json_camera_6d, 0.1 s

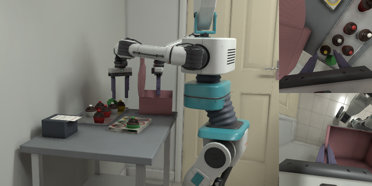R 118 1 2018, -2 98 17, -12 17 -98, 9. L -110 19 1840, -1 99 17, -86 8 -50, 68. Base. Camera 418, 1 -99 -17
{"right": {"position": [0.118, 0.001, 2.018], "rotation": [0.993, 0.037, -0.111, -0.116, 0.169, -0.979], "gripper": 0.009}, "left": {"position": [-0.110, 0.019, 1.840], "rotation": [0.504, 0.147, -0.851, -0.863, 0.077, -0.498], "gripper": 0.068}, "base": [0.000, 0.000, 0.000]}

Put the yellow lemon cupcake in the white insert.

{"right": {"position": [0.117, 0.000, 2.019], "rotation": [0.993, 0.037, -0.112, -0.116, 0.170, -0.979], "gripper": 0.006}, "left": {"position": [-0.110, 0.049, 1.846], "rotation": [0.497, 0.153, -0.854, -0.868, 0.069, -0.492], "gripper": 0.065}, "base": [0.000, 0.000, 0.000]}
